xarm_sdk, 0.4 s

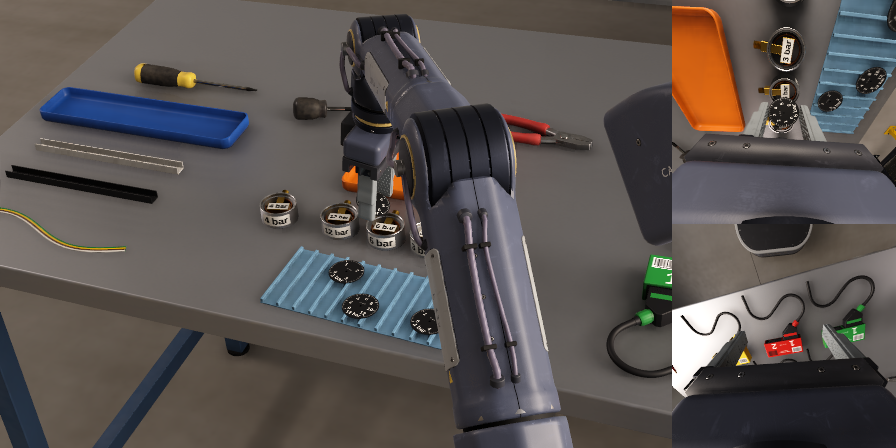R 444 34 193, 0 0 -100, 0 100 0, 110. L 485 605 64, -1 12 -99, -99 -11 -1, 44. Camera -485 -27 892, 65 47 -60, 53 -85 -9
right.set_servo_cartesian([443.8, 34.3, 192.6, -179.9, -0.1, -180.0])
right.set_gripper_position(850)
left.set_servo_cartesian([484.9, 604.6, 64.4, -179.7, 6.9, -83.9])
left.set_gripper_position(340)

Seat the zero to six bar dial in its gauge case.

right.set_servo_cartesian([444.0, 34.4, 192.5, -180.0, -0.1, -180.0])
left.set_servo_cartesian([485.4, 597.4, 50.5, -179.7, 6.9, -83.9])
left.set_gripper_position(295)
